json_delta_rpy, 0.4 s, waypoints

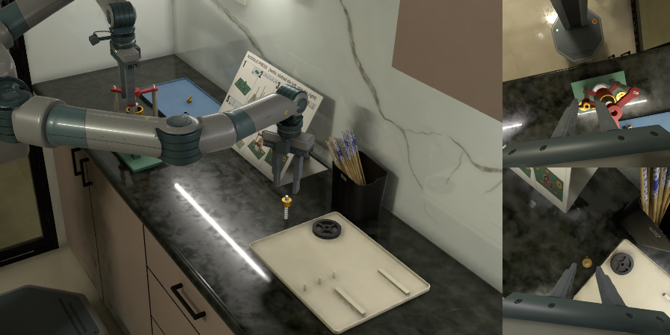R 696 -520 115, 0 1 -100, 50 -87 -1, 47. L 461 -7 229, 0 0 -100, 6 100 0, 38. Base. Camera -242 -1807 1140, 46 72 -52, 85 -53 1

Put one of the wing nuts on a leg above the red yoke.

{"right": {"position": {"x": 0.6, "y": 0.0, "z": -0.3}, "rotation": {"roll": 0.1, "pitch": 0.0, "yaw": -0.8}}, "left": {"position": {"x": 0.4, "y": 3.2, "z": -0.9}, "rotation": {"roll": -0.5, "pitch": 0.0, "yaw": -21.3}, "grip": 0.00}, "base": {"forward": 0.0, "left": 0.1, "turn_left": 0.0}}
